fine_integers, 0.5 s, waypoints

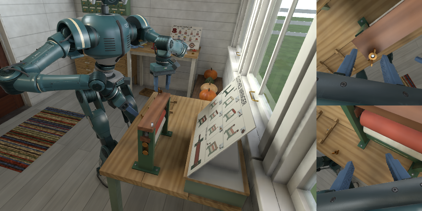R 410 -178 912, 26 59 -76, 92 -40 0, 67. L 451 -20 981, 1 -1 -100, -42 -91 1, 50. Base. Camera 936 -658 1360, -53 67 -51, 77 64 4
41049,-17808,91175,-22115,-14416,-8067,6750,45078,-2008,98102,30570,-6799,217,4993,0,0,0

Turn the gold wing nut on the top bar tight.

41042,-17803,91170,-22112,-14416,-8067,6750,44361,-974,98016,30687,-6729,-35,4993,-15,5,-2
